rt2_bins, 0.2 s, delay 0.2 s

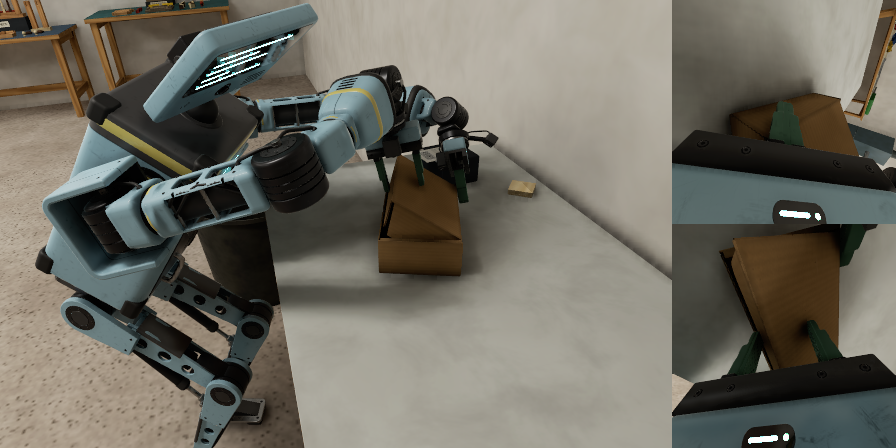R 570 12 936, 22 -1 -98, 98 -2 22, 63. L 701 77 868, 14 -73 -67, -17 -68 71, 0. Base. Camera 598 -923 1396, -16 84 -51, 99 15 -7

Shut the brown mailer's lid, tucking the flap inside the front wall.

0 123 128 121 128 138 128 103 135 140 134 128 128 128 254 128 128 128
